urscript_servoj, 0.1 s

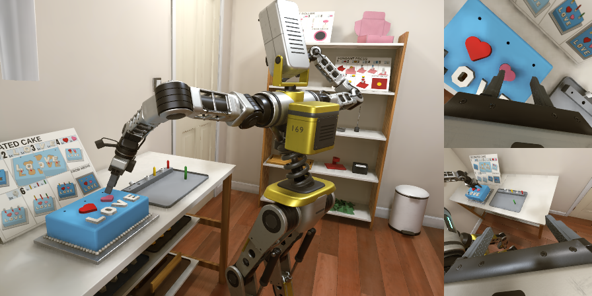R joints 96 93 -45 117 -43 85 -13, 303 -279 486, 40 67 -62, 83 -55 -5, 110. L joints 38 104 -63 109 -112 54 74, 329 568 125, 23 32 -92, 81 -59 0, 54. Torso joints 421. Base. Camera -621 931 527, 71 -65 -26, -67 -74 4
servoj([1.6739, 1.6269, -0.7820, 2.0404, -0.7490, 1.4900, -0.2278]) # right
rq_move(0) # right
servoj([0.6592, 1.8202, -1.1034, 1.9105, -1.9556, 0.9490, 1.2984]) # left
rq_move(130) # left
set_torso([0.421])
set_base([0.000, 0.000, 0.0000])

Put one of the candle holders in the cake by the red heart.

servoj([1.6737, 1.6260, -0.7822, 2.0399, -0.7496, 1.4899, -0.2277]) # right
servoj([0.6814, 1.6814, -0.9948, 1.8465, -1.9070, 1.1006, 1.1922]) # left
set_base([0.000, 0.000, -0.0001])
